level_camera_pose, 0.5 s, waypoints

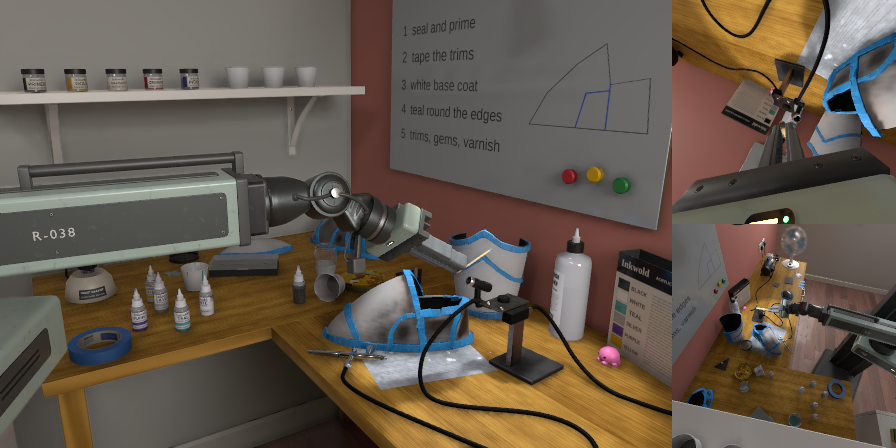R 196 301 851, 84 50 21, -50 57 65, 8. Camera 496, 0 26 96, 100 1 0
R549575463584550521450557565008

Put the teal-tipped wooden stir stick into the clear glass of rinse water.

R546572479588543520452581534001
